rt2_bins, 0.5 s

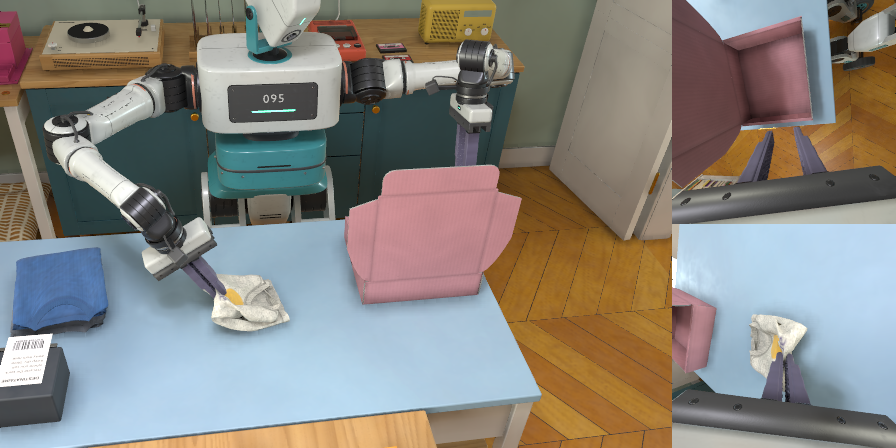R 531 -151 828, -9 44 -89, 18 -88 -45, 5. L 369 396 961, 21 0 -98, -98 1 -21, 37. Base. Camera 1535 -118 1788, -77 15 -62, 16 99 4

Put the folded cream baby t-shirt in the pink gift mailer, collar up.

0 124 144 153 165 137 123 255 128 128 128 128 128 128 181 128 128 128
